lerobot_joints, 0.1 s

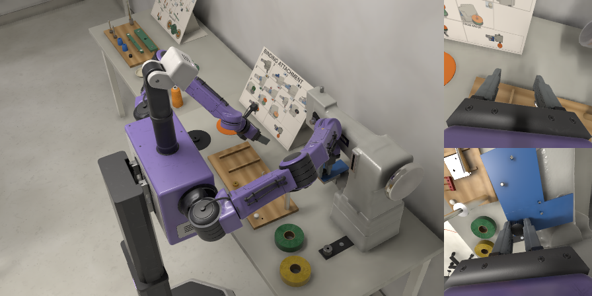R joints 104 4 52 60 99 81 -66, 597 -43 212, -1 -1 -100, 100 -5 -1, 25. L joints 104 66 44 123 11 59 78, 514 291 154, 64 6 -76, 11 -99 1, 66. Torso joints 825. Base. Camera -204 -1096 1627, 26 67 -70, 91 -42 -6
{"right_j1.pos": 103.9, "right_j2.pos": 4.3, "right_j3.pos": 52.4, "right_j4.pos": 60.2, "right_j5.pos": 99.4, "right_j6.pos": 80.7, "right_j7.pos": -65.7, "right_grip.pos": 26, "left_j1.pos": 103.5, "left_j2.pos": 66.2, "left_j3.pos": 44.0, "left_j4.pos": 122.5, "left_j5.pos": 10.7, "left_j6.pos": 59.0, "left_j7.pos": 78.1, "left_grip.pos": 70, "t1.pos": 825.2, "forward.pos": 0.0, "left.pos": 0.0, "turn_left.pos": 0.0}

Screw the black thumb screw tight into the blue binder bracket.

{"right_j1.pos": 103.7, "right_j2.pos": 4.2, "right_j3.pos": 52.7, "right_j4.pos": 59.7, "right_j5.pos": 99.2, "right_j6.pos": 80.8, "right_j7.pos": -72.0, "right_grip.pos": 0, "left_j1.pos": 103.5, "left_j2.pos": 66.2, "left_j3.pos": 44.0, "left_j4.pos": 122.4, "left_j5.pos": 10.8, "left_j6.pos": 58.8, "left_j7.pos": 78.1, "left_grip.pos": 70, "t1.pos": 825.1, "forward.pos": 0.0, "left.pos": 0.0, "turn_left.pos": 0.0}
